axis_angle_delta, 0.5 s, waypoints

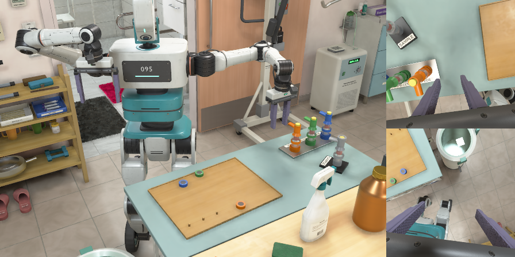R 320 -160 361, 0 0 -100, 1 -100 0, 128. L 184 563 178, -1 0 -100, 51 -86 -1, 51. Base. Camera 1713 281 1030, -87 -5 -50, -5 100 -2

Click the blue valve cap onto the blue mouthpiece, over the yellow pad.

right position: 0.0 0.0 0.0
left position: 8.5 -16.2 -4.7; rotation: -0.08 -0.10 -0.99 4.4
base: 0.0 0.0 0.0
